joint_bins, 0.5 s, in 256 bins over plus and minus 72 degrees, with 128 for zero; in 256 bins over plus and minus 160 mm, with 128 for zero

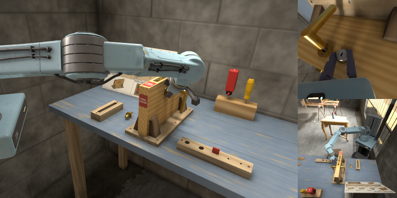R joints 38 79 68 59 -51 79 -151, 726 -38 168, 5 64 -77, -72 -50 -47, 27. Torso joints 579. Base. Camera 353 -684 486, 36 83 -42, 92 -38 5

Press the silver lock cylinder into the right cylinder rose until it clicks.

129 127 129 135 129 123 133 0 128 128 128 128
